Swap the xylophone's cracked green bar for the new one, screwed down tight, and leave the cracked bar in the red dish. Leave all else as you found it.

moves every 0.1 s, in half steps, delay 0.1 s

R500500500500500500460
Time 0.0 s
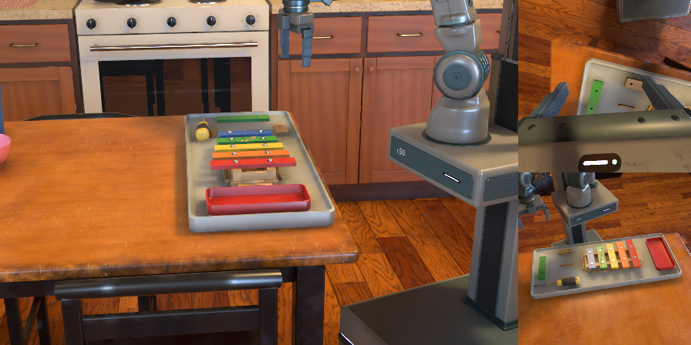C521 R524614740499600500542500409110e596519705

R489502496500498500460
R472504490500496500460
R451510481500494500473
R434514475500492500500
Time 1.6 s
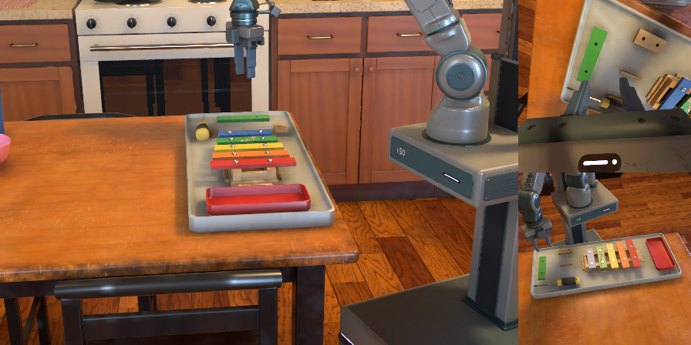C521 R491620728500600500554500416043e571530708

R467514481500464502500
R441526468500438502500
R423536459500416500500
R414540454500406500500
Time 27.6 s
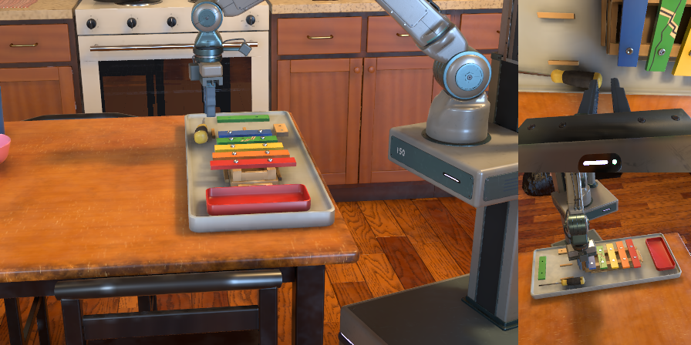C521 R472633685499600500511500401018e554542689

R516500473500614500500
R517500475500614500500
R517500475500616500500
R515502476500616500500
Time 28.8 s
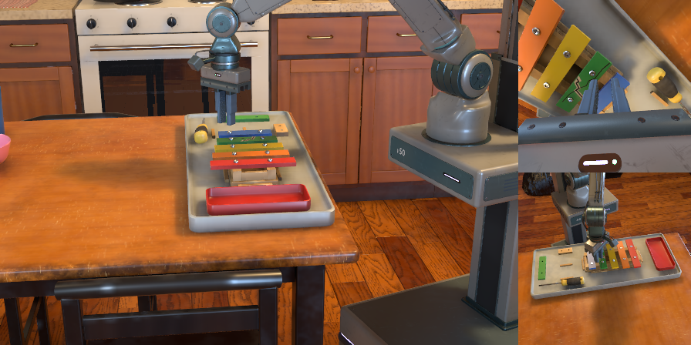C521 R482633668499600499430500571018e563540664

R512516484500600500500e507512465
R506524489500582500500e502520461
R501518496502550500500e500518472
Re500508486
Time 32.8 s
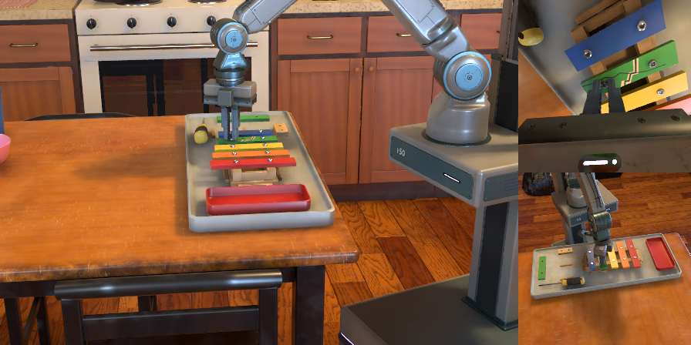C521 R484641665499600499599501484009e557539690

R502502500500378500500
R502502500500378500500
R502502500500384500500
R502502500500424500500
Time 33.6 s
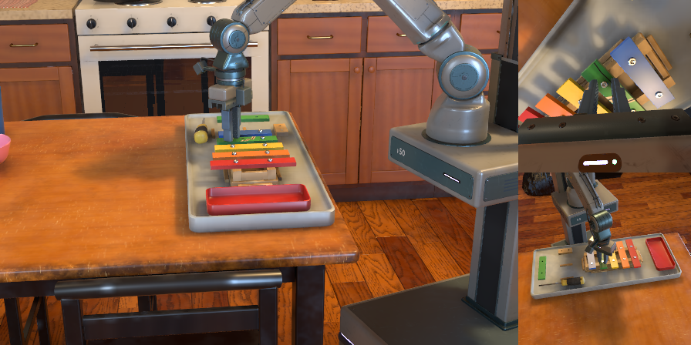C521 R484641665500600500553500585019e554541699

R500498500500624500500
R500500500500624500500
R500500500500624500500
R500500500500624500500
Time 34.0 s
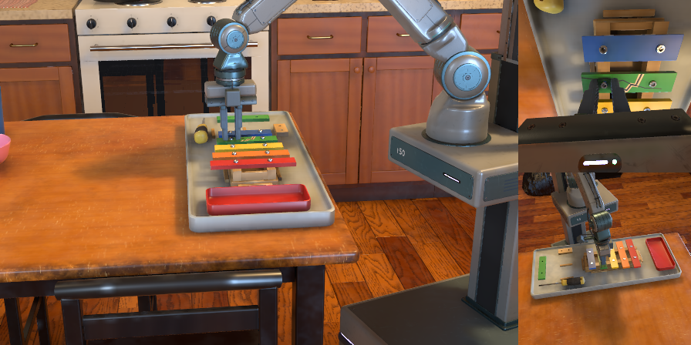C521 R484641665499600500600501506018e556539691

R500500500500624500500
R500500500500624500500
R500500500500624500500
R500500500500622500500
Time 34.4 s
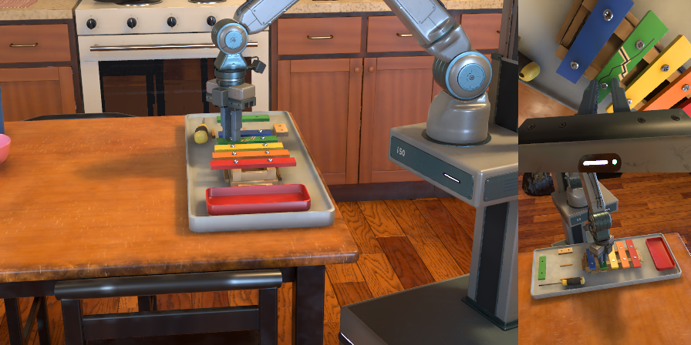C521 R484641665499600499567500426018e558539684

R500500500500622500500
R500500500500624500500
R500500500500624500500
R500500500500624500500
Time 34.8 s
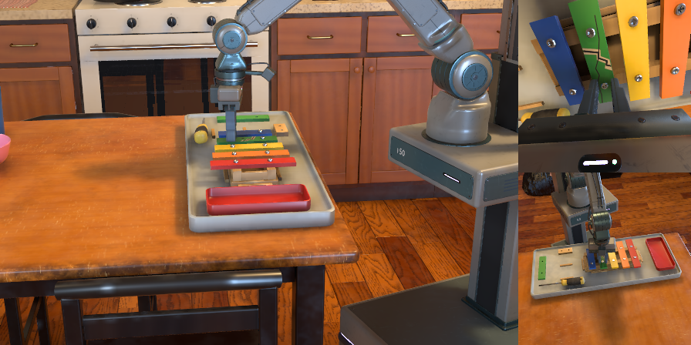C521 R484641665499600499485499401018e560539677

R500500500500624500500
R500500500500624500500
R500500500500622500500
R500500502500622500500
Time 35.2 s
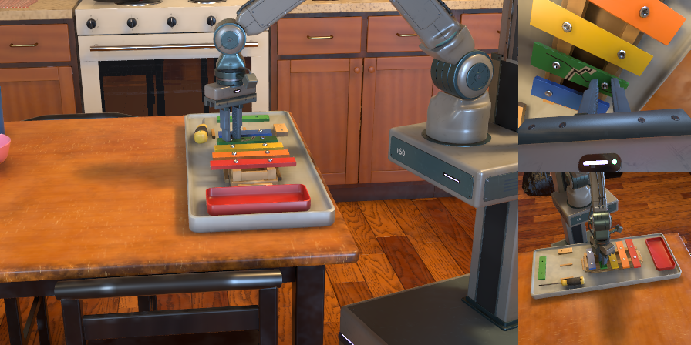C521 R484641664499600499419499441018e561540669

R500500500500624500500
R500500500500624500500
R500500500500624500500
R500500500500624500500
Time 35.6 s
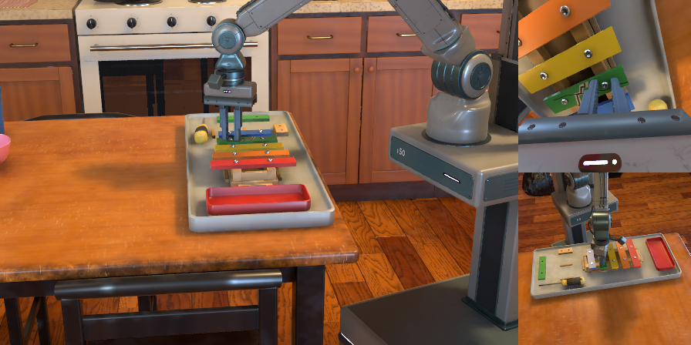C521 R484641665499600499403499525018e562542662

R500500500500624500500
R500500500500622500500
R500500500500614502500
R500500500500574500500
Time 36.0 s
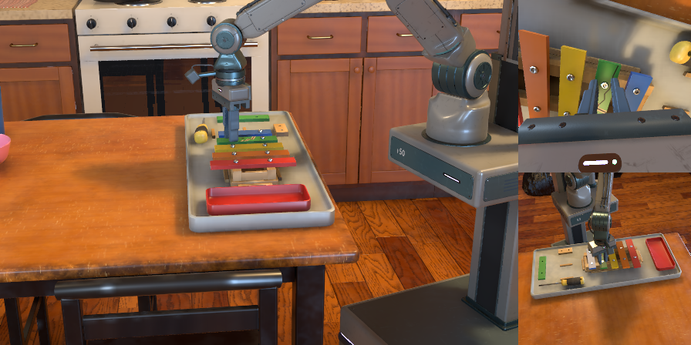C521 R484641664500600499469501595018e563545654

R500500500500530500500
hold
hold
R500500500500450500482
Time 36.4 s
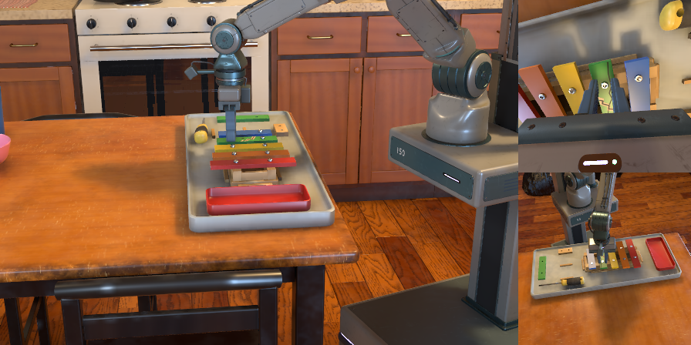C521 R484641664499600499502501600018e563547651

R500500502500400500500
R500500502500376500500
R500500500500376500500
R500500500500376500500
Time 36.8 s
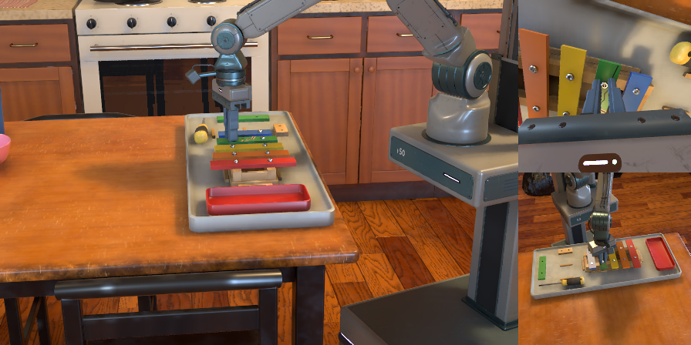C521 R484641664499600499448500586010e563544656

R500500500500376500500
R502500500500376500500
R502500500500376500500
R502500500500376498500
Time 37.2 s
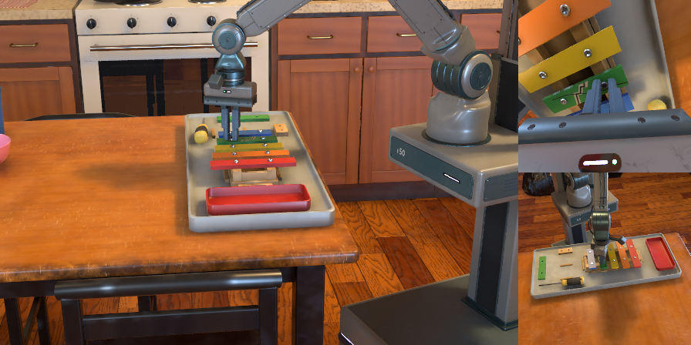C521 R484641665499600499403499524010e562541664

R502500500500378498500
R502500500500378498500
R502500500500376500500
R502500500500376500500
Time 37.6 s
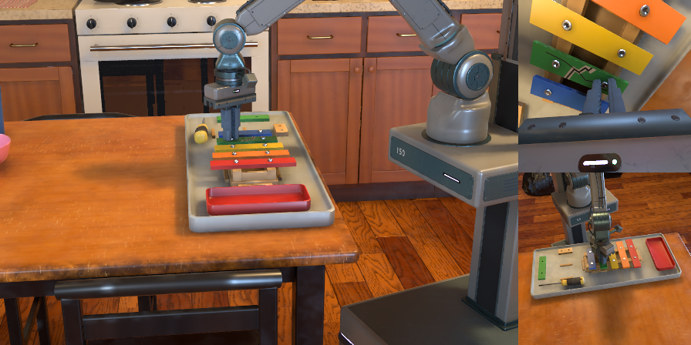C521 R484641665499600499420499440010e561539671

R502500500500376500500
R504500501500376498500
R504500501502376498500
R502500500500376500500
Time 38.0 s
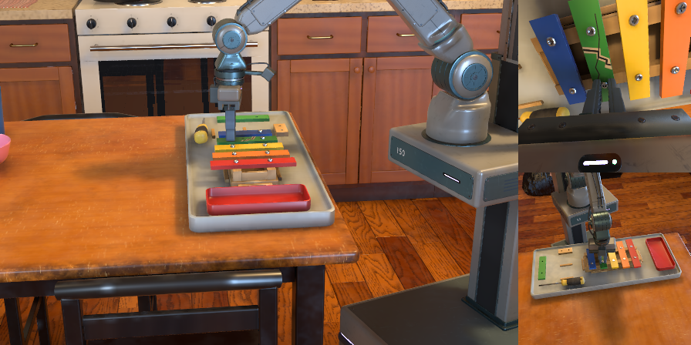C521 R484641665499600499508499400010e559538679

R500500500500378500500
R500500500500378500500
R500500500500376500500
R500500500500376500500
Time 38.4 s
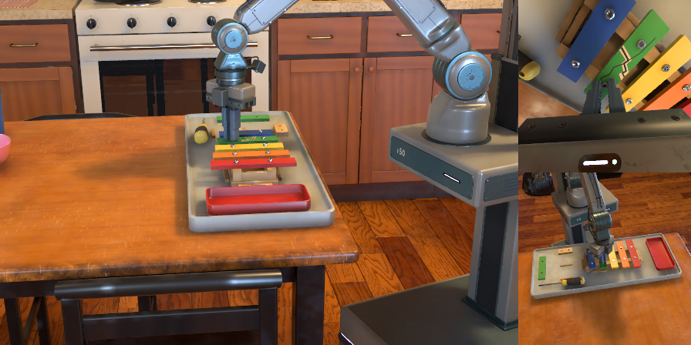C521 R484641665499600499582500443010e558539686

R500500502500376500500
R500500502500376500500
R500500500500376500500
R500500500500378500500
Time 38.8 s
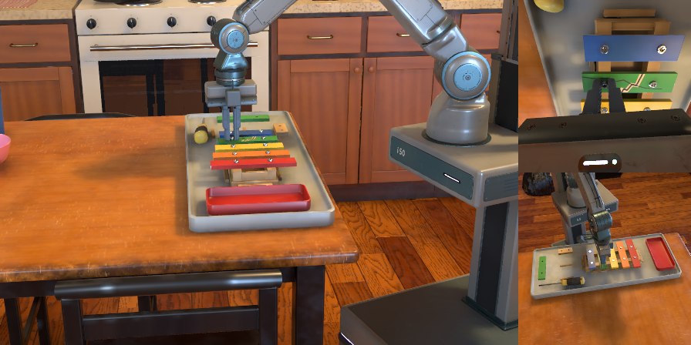C521 R484641665499600499598501518010e556540693

R498500500500386500500
R498500500500426500500
R498500500500478500510
R498500500500544502508
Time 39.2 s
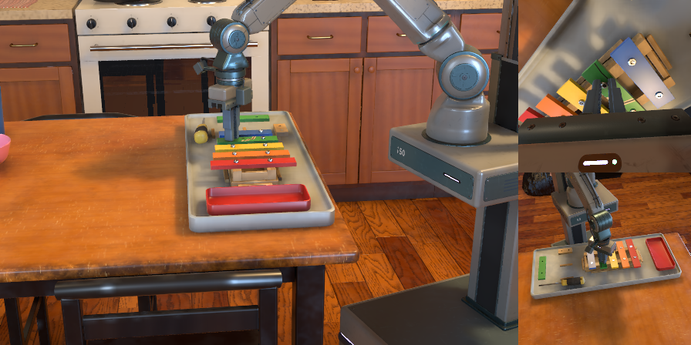C521 R484641665500600500553500585010e554542699

R500500500500596500500
R502500498500620500500
R500500500500624500500
R500500500500624500500
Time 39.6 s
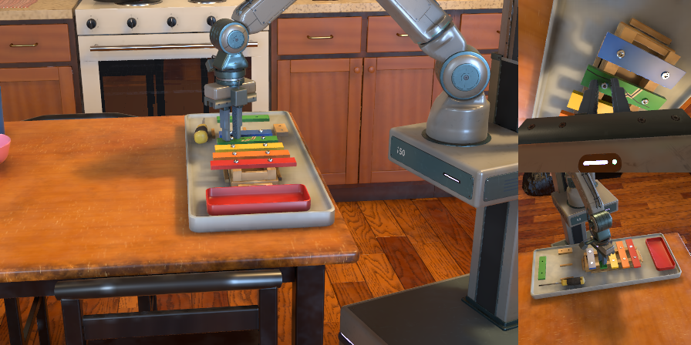C521 R484641665500600500588500548018e555540695

R500500500500624500500
R500500500500624500500
R500498500500624500500
R502498500500624500500
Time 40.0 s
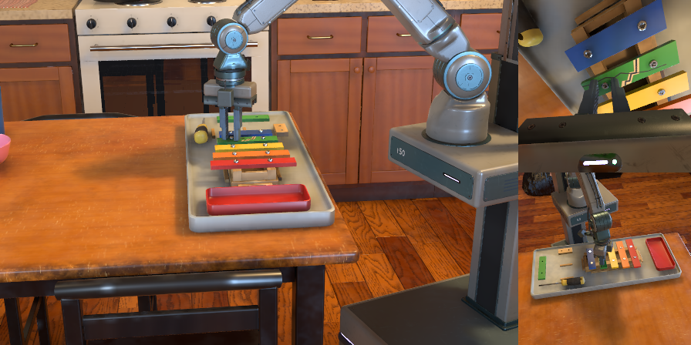C521 R484641665499600499592500462018e557539687

R500500500500622500500
R500502500500622500500
R500500500500624500500
R500500500500624500500
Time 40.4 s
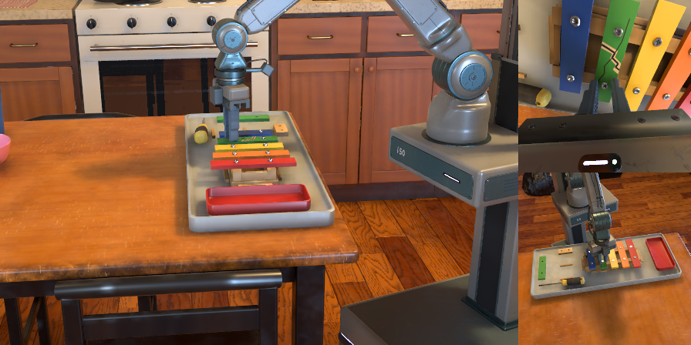C521 R484641665499600499540500408018e559538680

R500500500500624500500
R500500500500624500500
R500500500500624500500
R500500500500622500500
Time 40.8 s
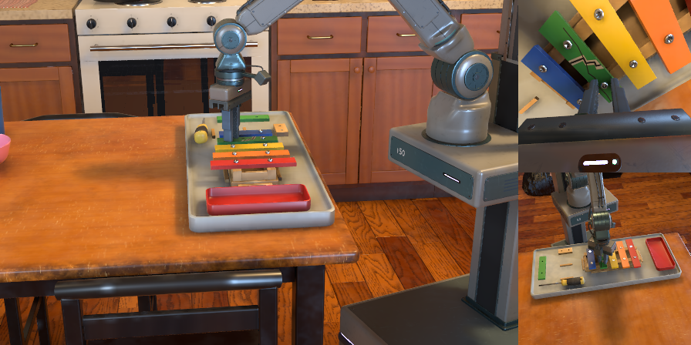C521 R484641665499600499443499418018e560539673

R500500500500622500500
R500500500500624500500
R500500500500624500500
R500500500500624500500
